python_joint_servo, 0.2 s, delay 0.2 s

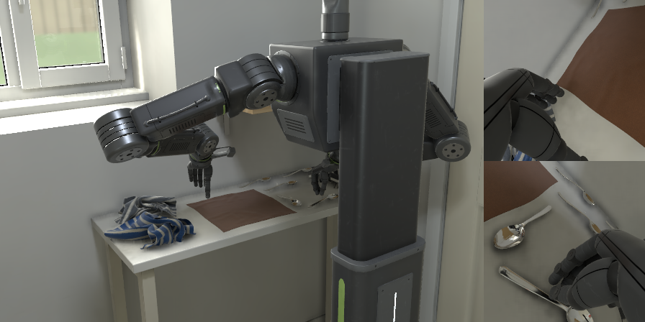R joints -20 44 -27 133 -1 -65 49, 331 -202 840, 0 0 -100, 100 4 0, 0, tips 13 34 105, 21 45 105, 6 45 105, -8 33 55, -18 33 49. L joints 39 71 -75 138 22 -56 59, 371 191 922, 0 0 -100, -93 37 -1, 81, tips 13 10 103, 18 -89 104, 3 -90 105, -11 -90 102, -24 -88 86. Torso joints 802. Base. Camera -875 835 1420, 82 -50 -29, -53 -85 -3
right.servo_j([-0.340, 0.774, -0.466, 2.313, -0.023, -1.131, 0.857])
right.gripper.move(0.000)
right.move_thumb(0.013, 0.034, 0.105)
right.move_index(0.021, 0.045, 0.105)
right.move_middle(0.006, 0.045, 0.105)
right.move_ring(-0.008, 0.033, 0.055)
right.move_little(-0.018, 0.033, 0.049)
left.servo_j([0.684, 1.244, -1.314, 2.404, 0.392, -0.974, 1.021])
left.gripper.move(0.081)
left.move_thumb(0.013, 0.010, 0.103)
left.move_index(0.018, -0.089, 0.104)
left.move_middle(0.003, -0.090, 0.105)
left.move_ring(-0.011, -0.090, 0.102)
left.move_little(-0.024, -0.088, 0.086)
torso.move(0.802)
base.move(0.000, 0.000, 0.000)

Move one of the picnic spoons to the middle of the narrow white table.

right.servo_j([-0.383, 0.864, -0.399, 2.298, 0.050, -1.046, 0.864])
right.gripper.move(0.013)
right.move_thumb(0.013, 0.027, 0.105)
right.move_index(0.020, 0.052, 0.105)
right.move_middle(0.006, 0.052, 0.105)
right.move_ring(-0.008, 0.034, 0.055)
right.move_little(-0.018, 0.033, 0.050)
